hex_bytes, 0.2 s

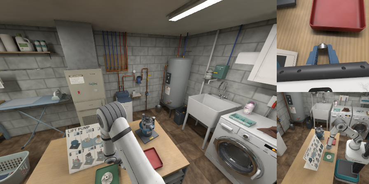R -49 761 442, 56 77 30, 48 -1 -88, 24. Base. Camera 780, 0 39 92, 100 0 0

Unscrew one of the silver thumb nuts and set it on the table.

8577FE7A2806740803FFF800800800
